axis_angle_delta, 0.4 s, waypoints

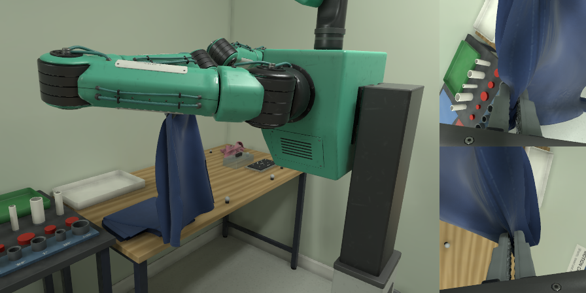R 510 36 538, 66 -1 -75, 71 33 62, 5. L 478 163 509, 68 -7 -73, -70 -35 -62, 8. Base. Camera -305 867 702, 61 -74 -27, -77 -64 3

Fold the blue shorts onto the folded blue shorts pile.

right position: 0.0 0.0 0.0; rotation: -0.13 -0.68 0.72 0.1; gripper: 0.0
left position: 0.0 0.0 0.0; rotation: -0.67 -0.53 0.52 0.1; gripper: 0.5
